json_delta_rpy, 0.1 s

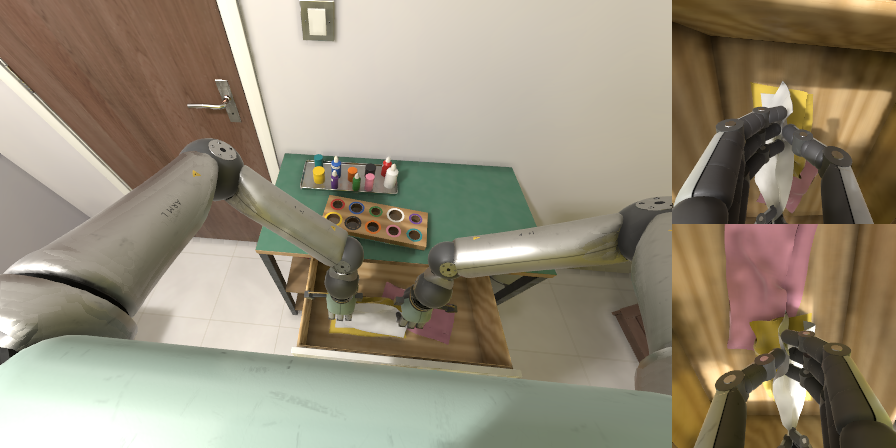R 339 -183 732, 5 0 -100, -100 1 -5, 1, tips 0 -7 143, 23 6 146, 0 12 147, -23 6 145. L 342 9 731, 5 -1 -100, 100 -1 5, 0, tips 0 7 144, 23 -6 145, 0 -11 147, -23 -5 145. Base. Head 5 56. Camera 126 5 1491, 55 5 -83, 9 -100 0

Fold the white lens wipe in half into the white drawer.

{"right": {"position": {"x": 5.7, "y": -0.2, "z": -3.3}, "rotation": {"roll": 0.3, "pitch": -0.9, "yaw": 0.0}, "grip": 0.00}, "left": {"position": {"x": 5.3, "y": -0.5, "z": -2.5}, "rotation": {"roll": 0.1, "pitch": -0.8, "yaw": 0.1}}}
